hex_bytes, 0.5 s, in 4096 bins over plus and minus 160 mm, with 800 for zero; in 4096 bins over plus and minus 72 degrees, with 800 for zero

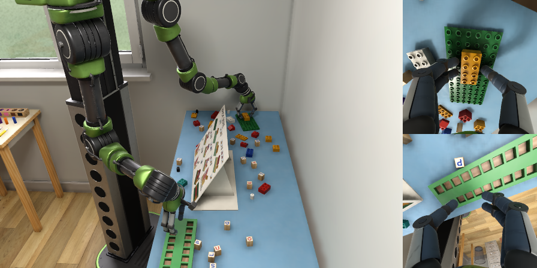R -115 836 776, 0 100 0, -41 0 -91, 43, tips 0 -31 145, 12 30 147, -12 30 147. L 231 924 1685, -4 100 0, 99 4 15, 40, tips 0 29 145, 12 -28 146, -12 -28 146. Base. Camera 1693, -2 53 85, 100 3 0

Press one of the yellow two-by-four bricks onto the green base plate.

800800800800800800A618008008008008008008008008007FF8DF6CC7D27F780DAE6800800800800800800800800800800800800
